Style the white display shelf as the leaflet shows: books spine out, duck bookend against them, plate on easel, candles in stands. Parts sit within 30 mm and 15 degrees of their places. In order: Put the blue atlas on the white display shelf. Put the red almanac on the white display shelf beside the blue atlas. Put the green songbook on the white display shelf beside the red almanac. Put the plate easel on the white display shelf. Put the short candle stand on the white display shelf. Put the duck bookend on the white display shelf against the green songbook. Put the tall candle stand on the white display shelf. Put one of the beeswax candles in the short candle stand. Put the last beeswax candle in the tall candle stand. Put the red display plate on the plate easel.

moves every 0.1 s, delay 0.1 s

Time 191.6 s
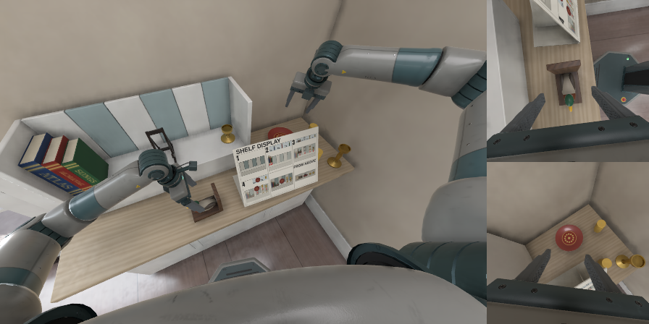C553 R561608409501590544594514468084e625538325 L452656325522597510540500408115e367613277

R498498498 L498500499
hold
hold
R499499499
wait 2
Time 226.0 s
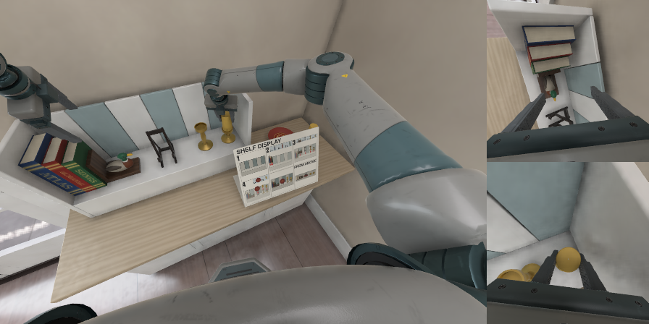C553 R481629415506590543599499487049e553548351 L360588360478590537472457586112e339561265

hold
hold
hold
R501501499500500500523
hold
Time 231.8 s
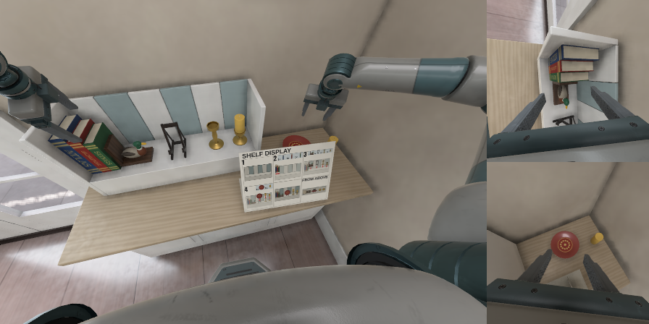C553 R577610396517587545593501463078e632538313 L359587361478590537472457586112e336561268

hold
hold
hold
hold
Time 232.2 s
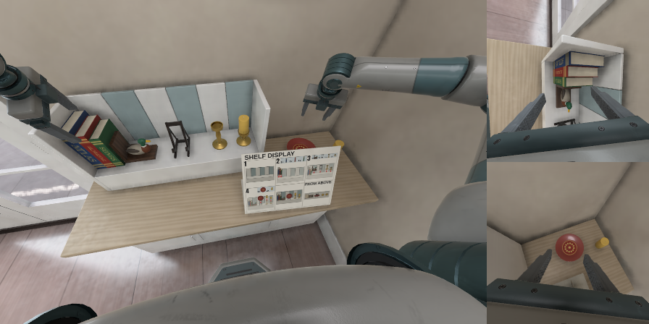C553 R577609396518587545593500463078e634538316 L359588360478590537472457586112e338561265

hold
hold
hold
hold
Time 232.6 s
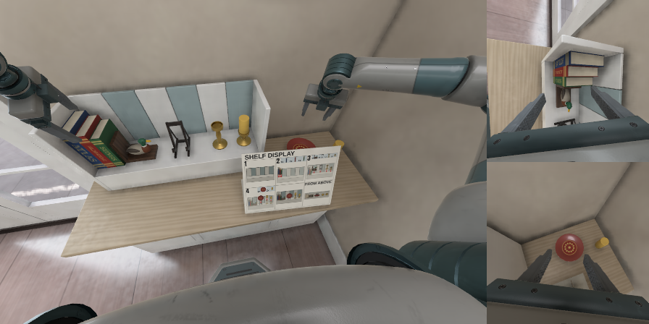C553 R577610396518587545593500463078e634538316 L359588361478590537472457586112e338561265

hold
R504502499
R510508501
R520517503
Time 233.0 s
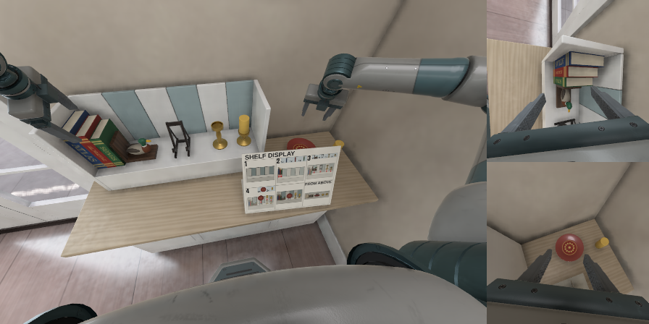C553 R578610396518587545593500463078e634538316 L359588361478590537472457586112e338561266

R530526504
R540535505 L501499499
R547541507
R552545508e516518482
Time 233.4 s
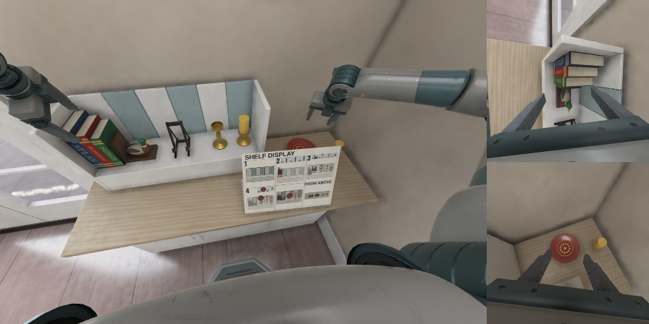C553 R587619398518587545593500463078e638542313 L359588360478590537472457586112e338561265

R554547508e513516485
R554547508
R554546508
R554547508
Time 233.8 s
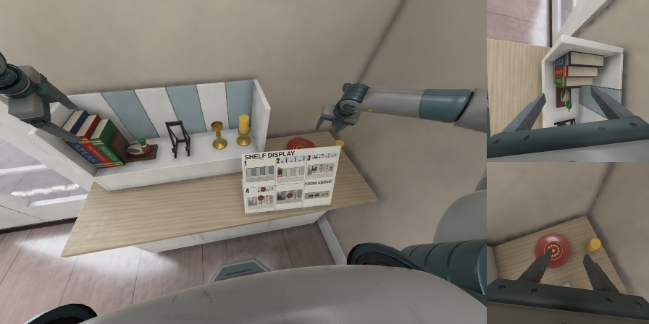C553 R604634401517588545593500463078e642547307 L359588361478590537472457586112e338561266

R554547508
R554547508
R552546508
R548542508e496513504
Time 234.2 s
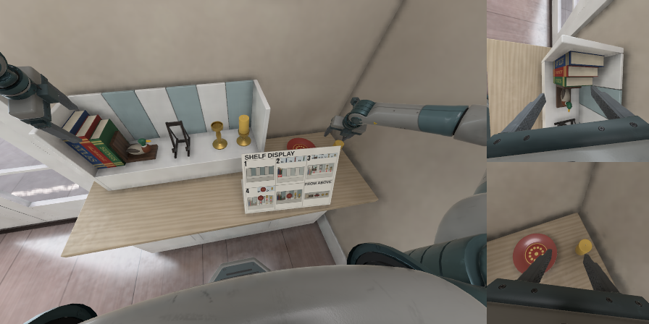C553 R622650404517588545593500463078e645554304 L359588361478590537472457586112e338561266

R542537507e494513507
R532527505
R522518503500499499500
R512509500
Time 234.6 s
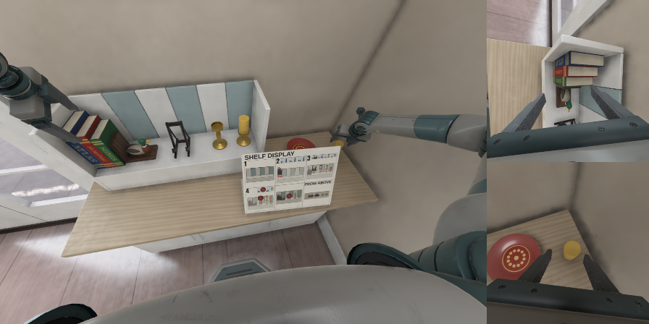C553 R635662406517588545593500463078e644558305 L359588361478590537472457586112e338561265

R505503500
hold
hold
hold
hold
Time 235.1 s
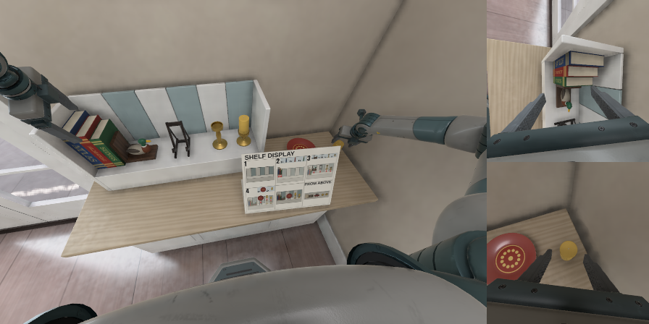C553 R637664406518588545593500464078e643559305 L359588361478590537472457586112e338561266

R500502501
R501507503
R503517508
R505525512
R505529515501501501500
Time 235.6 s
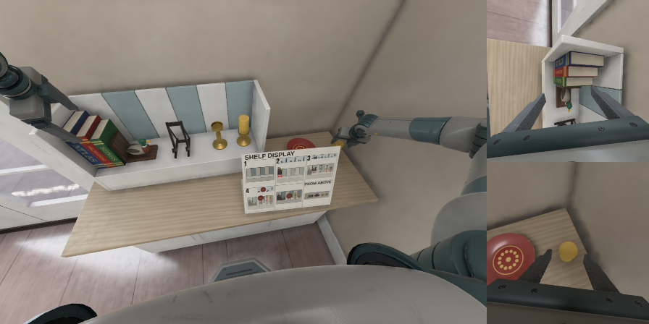C553 R638667408518588545593500464078e642561307 L359588361478590537472457586112e338561266

R506529515
R505523512
R503516508
R502508504
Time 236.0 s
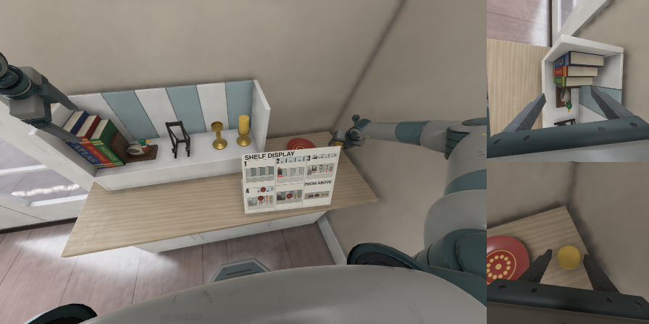C553 R640677412517588545593501463078e636567312 L359588361478590537472457586112e338561265

hold
hold
R500499499500500499460
R500499499500500499460
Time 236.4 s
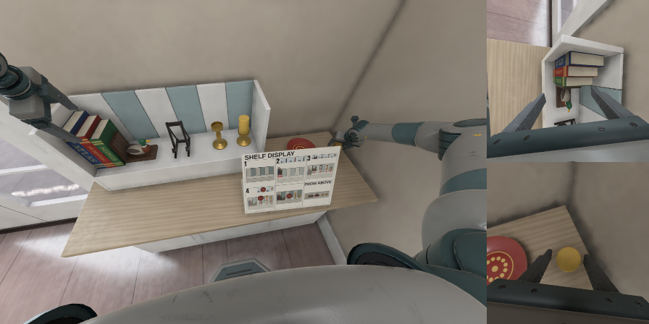C553 R640678413517587545593501463078e635569314 L359588360478590537472457586112e338561265

R499499499500500500460
R499499499500500500490
R499498499500500500490
R499493499500500500490
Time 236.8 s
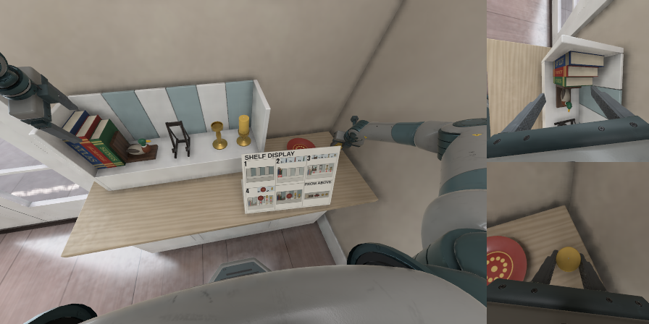C553 R640678413518587545593500463049e635569314 L359588361478590537472457586112e338561265

R499486499
R500472499e507484495
R498460497e511478492
R491447496e514471488
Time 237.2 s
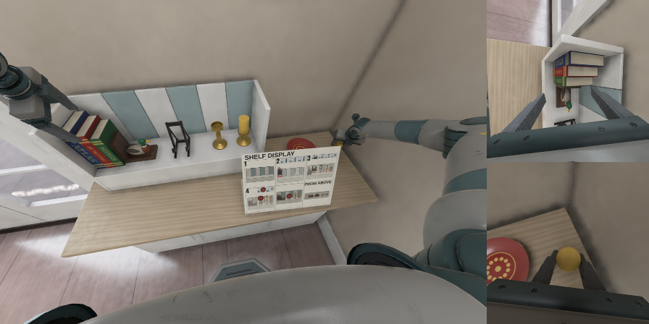C553 R640674413518587545593500463049e636567313 L359588360478590537472457586112e338561265

R482440494500499500500e515470486
R473436493500498500500e514472486
R467436491500497500500e512475488
R462437491500496500500e509476490
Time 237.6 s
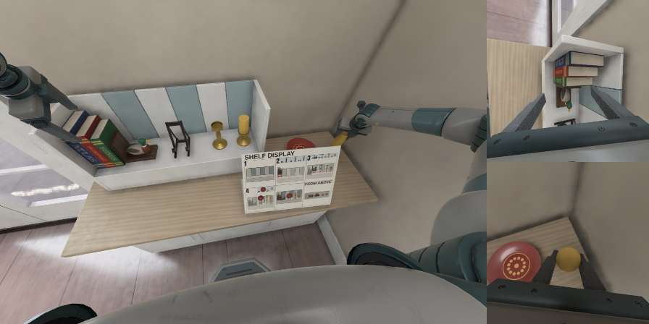C553 R635655412517587546593500464049e641557308 L359588360478590537472457586112e338561266

R460438490500495500500e507478492
R459439490500494500500e504479494
R458440489500494501500e502480497
R457440490500493501500
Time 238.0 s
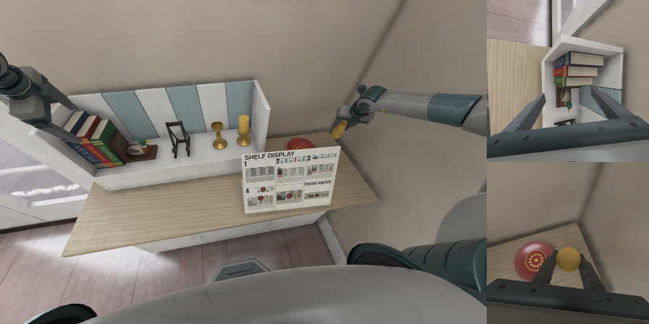C553 R622636410515587547595500470049e644550304 L359588361478590537472457586112e338561266

R456440489500492500500
R455440489500491500500
R454441489500491500500
R453443489499491500500
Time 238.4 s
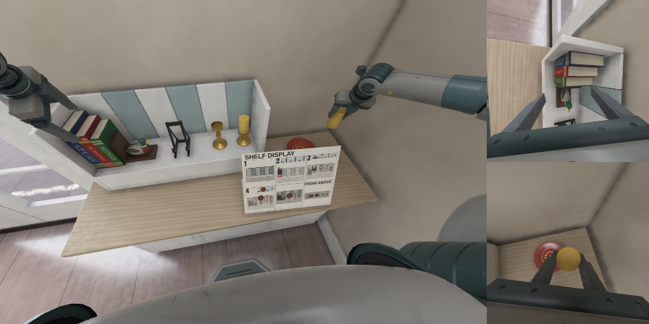C553 R608616407511587548598500478049e645543302 L359588361478590537472457586112e338561266

R451444490499491500500e489478512
R449446490499491500500e487477514
R446447490500491500500e484475516
R445451490500491500500e481475518
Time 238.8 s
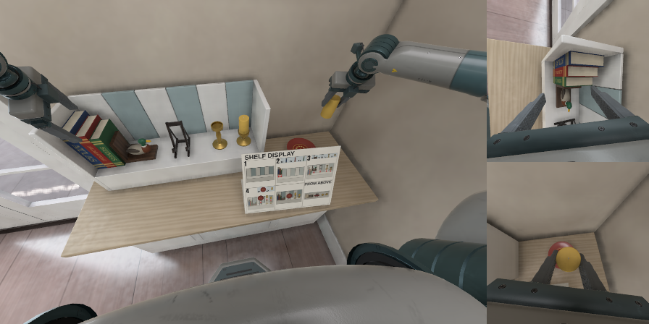C553 R592599404506587548599500488049e643537305 L359588361478590537472457586112e338561266

R443453490500491500500e478474520
R441456490500491500500
R438460490500491500500
R436464490500491500500
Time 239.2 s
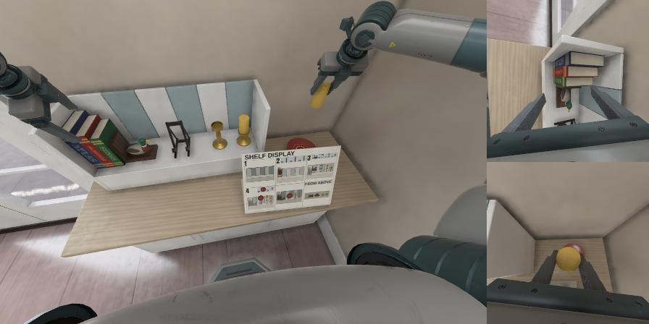C553 R574584402501587549600500498049e637529310 L359588361478590537472457586112e338561266

R434468491500491500500
R432472491500490501500e463476526
R431476492500490501500
R430481492500491500500
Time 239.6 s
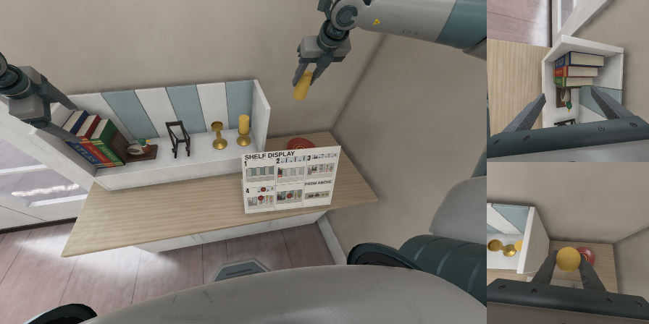C553 R552574400496587549600500508049e627522319 L359588360478590537472457586112e338561266

R429484492500491500500
R428490493500491500500
R428494494501491501500e450487526
R428500495501491501500
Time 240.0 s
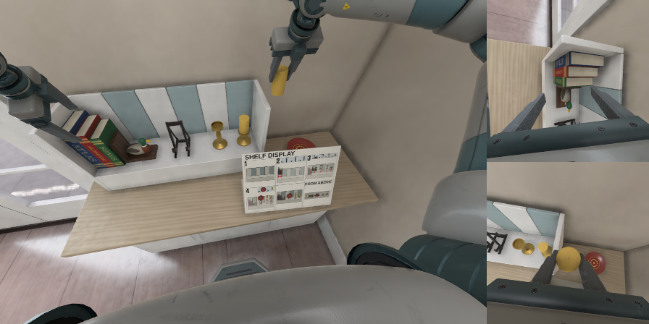C553 R529570398492588548598500518049e614515328 L359588360478590537472457586112e338561266

R428505496501491501500
R429512497500491500500
R431518499500491500500
R434525501500492500500
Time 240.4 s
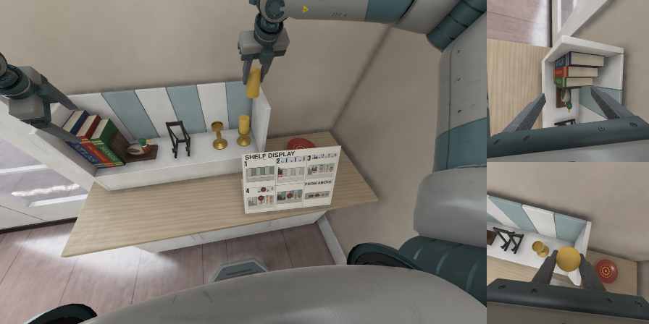C553 R506572398487588547596500528049e597513336 L359588360478590537472457586112e338561266

R438532502501492501500e448517521
R443539504501493501500e451521519
R448545505501494501500e454525517
R455551507500495501500e456531516
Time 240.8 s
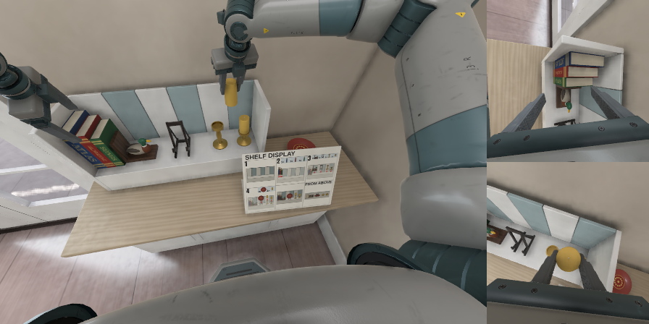C553 R485583400483587545593500536049e581517343 L359588360478590537472457586112e339561265

R461554508e460534514
R469552509500497501500
R477547508
R485537506501499500500
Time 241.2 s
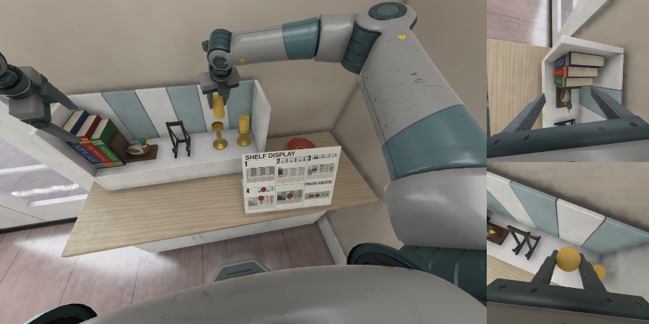C553 R472601403481588544592500540049e568527348 L360588360478590537472457586112e339561265

R490526504
R496514502
hold
hold
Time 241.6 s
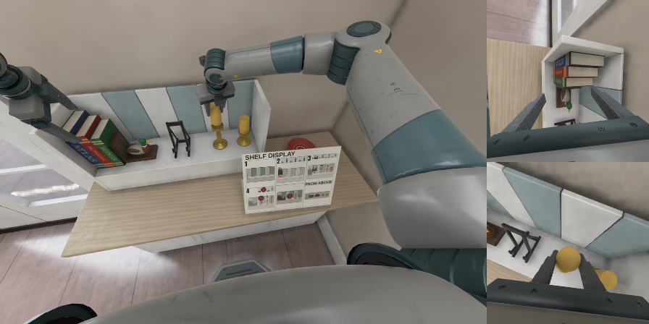C553 R469610404481587545592500540049e562534350 L360588360478590537472457586112e339561265

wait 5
R502498499
hold
hold
R502499499
R502500498
R502502498
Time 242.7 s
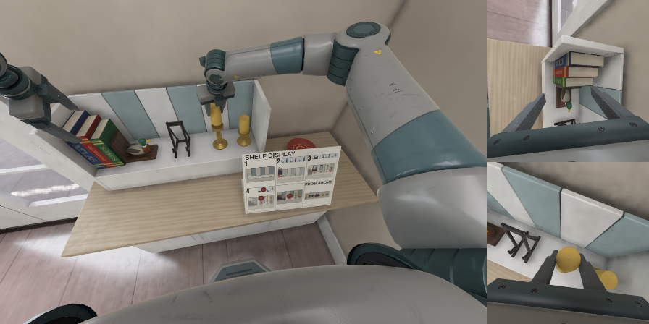C553 R469610405481587545592500540049e562534350 L360588360478590537472457586112e339561265

R502503498
R502504499
R502505499
R502506499
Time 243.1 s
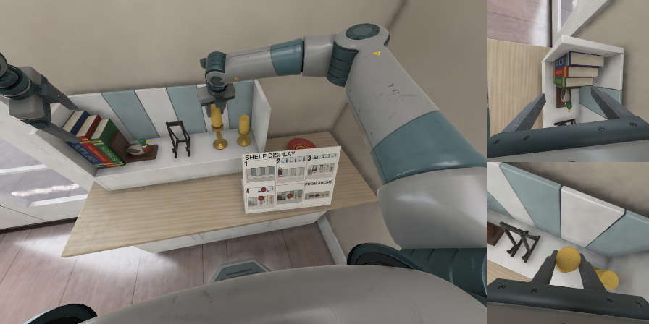C553 R469611404481587545592500540049e563535350 L360588360478590537472457586112e339561265

R502506499500500501500
R502505499
R501505499
R501505499
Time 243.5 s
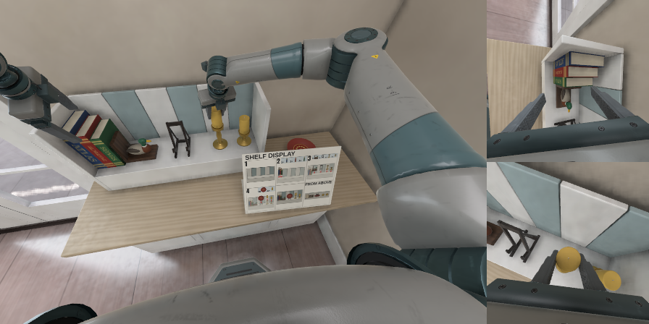C553 R469614404480587545592500540049e563537350 L360588360478590537472457586112e339561265

R501505499
R501504498
R501503498
R501502498
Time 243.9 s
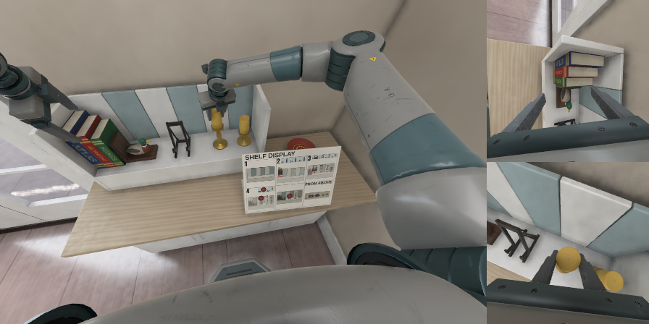C553 R469616404480587545592500540049e563538350 L360588360478590537472457586112e339561265

hold
R502501499
hold
hold
R501499499
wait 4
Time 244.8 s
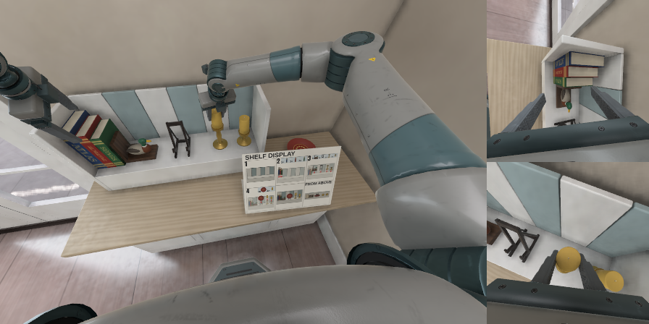C553 R469616405480587545592500540049e563538350 L360588360478590537472457586112e339561265

hold
R502499499500500500523 L502498494
R502498498 L503498489
R503494496 L505498478
R504488493 L507498469500500501500
R507476488 L508498462
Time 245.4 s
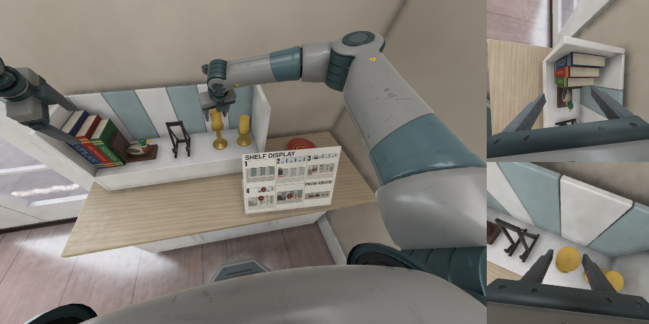C553 R469616404480587544592500540072e563538350 L360588358478590538472457586112e338560263

R510466483 L508498460499499501500
R513457481 L507498467
R518455484 L506499476
R526455497500501501500 L504499486
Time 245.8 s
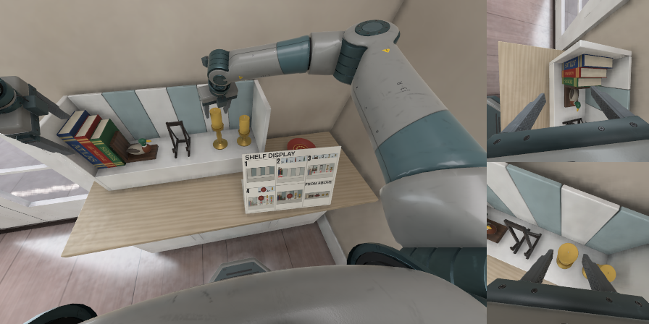C553 R472607400480587545592500540072e567533349 L362588346476590537472457586112e335559255

R537457512500502501500e532478491
R544460526500503503500
R549463535500504504500
R550468540500506506500
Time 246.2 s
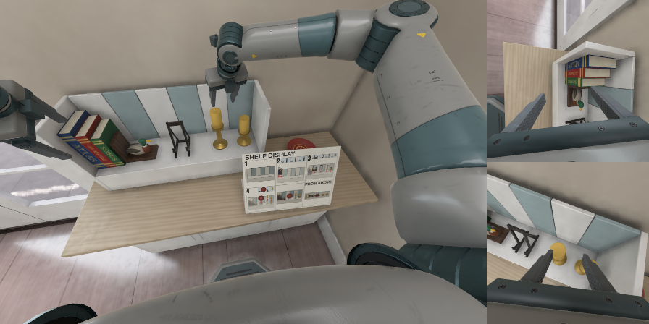C553 R481593402480587545592501539072e577525346 L362588343477590537472457586112e334559253

R551470542500507507495 L501499499
R552472543501509509500
R554474542501510510495
R557477540501511511500e535506489
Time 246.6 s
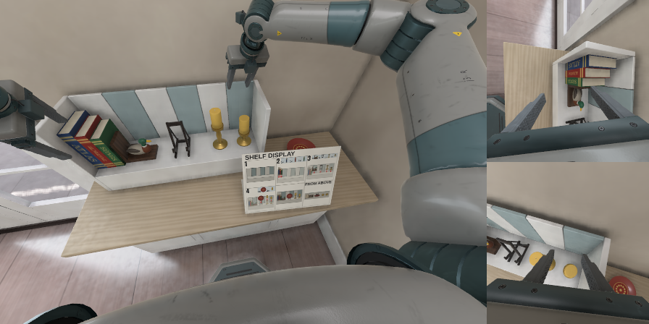C553 R497583415477585547594508532067e588525343 L362588343477590537472458586112e334559252

R559478538501512512494e535507488
R562481535501512513500e536509487
R564484531500512513494e536512486
R567488526500512513500e539514483
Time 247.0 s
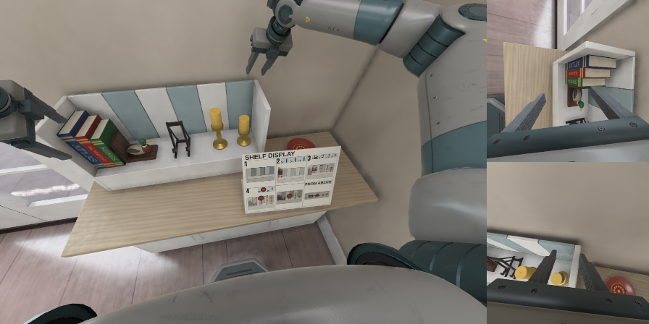C553 R515576427472582551596521520056e600527339 L362588343477590537471458586112e334559252

R569493520500511514494e540516482
R569505511500511514500
R566517503499511514494
R561530495499511514500
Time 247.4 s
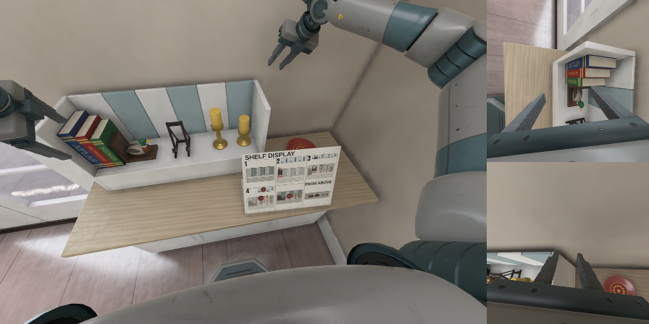C553 R537573435467577554593535508044e614531332 L362588343477590537471458586112e334559252

R555540489499511514494
R550547485499510514500
R545550482498510514494
R542553480498510514500
